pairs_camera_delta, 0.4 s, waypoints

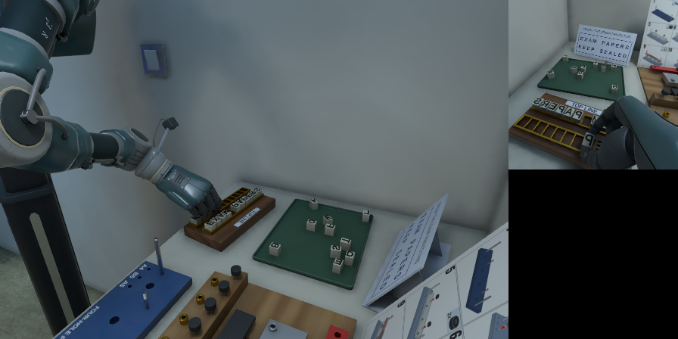R -100 85 755, 32 61 73, 83 20 -53, 7, tips 16 31 124, 16 61 125, 7 44 63, -11 43 56, -22 41 51. Base. Camera 439, -2 -91 -41

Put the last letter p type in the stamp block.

position x=+0 y=-2 z=-1 rotation rx=-0.1 ry=-0.1 rz=+0.2 grip=-7 thumb thumb_x=+1 thumb_y=+13 thumb_z=-4 index index_x=+2 index_y=-11 index_z=-3 middle middle_x=+0 middle_y=+0 middle_z=+0 ring ring_x=+0 ring_y=+0 ring_z=+0 little little_x=+0 little_y=+0 little_z=+0 | base forward=+0 left=+0 turn_left=+0.0
